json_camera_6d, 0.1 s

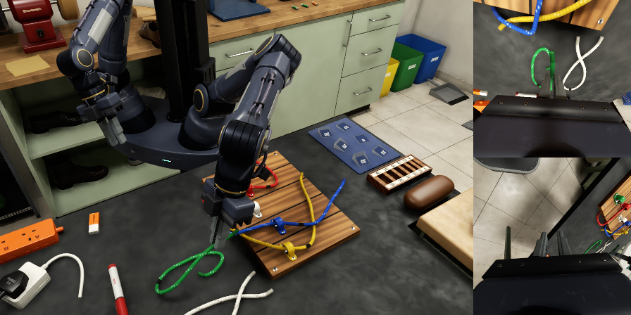R -325 -48 989, 34 86 38, 90 -19 -38, 20. L -39 170 745, -22 89 40, 58 45 -68, 7. Camera 1558, -1 -77 -64
{"right": {"position": [-0.325, -0.048, 0.989], "rotation": [0.255, -0.476, 0.842, 0.903, -0.193, -0.383], "gripper": 0.020}, "left": {"position": [-0.039, 0.170, 0.745], "rotation": [0.782, -0.090, 0.617, 0.584, 0.449, -0.676], "gripper": 0.007}}

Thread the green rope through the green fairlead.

{"right": {"position": [-0.325, -0.048, 0.988], "rotation": [0.255, -0.475, 0.842, 0.904, -0.193, -0.383], "gripper": 0.020}, "left": {"position": [-0.057, 0.131, 0.759], "rotation": [0.798, -0.074, 0.598, 0.564, 0.441, -0.698], "gripper": 0.000}}
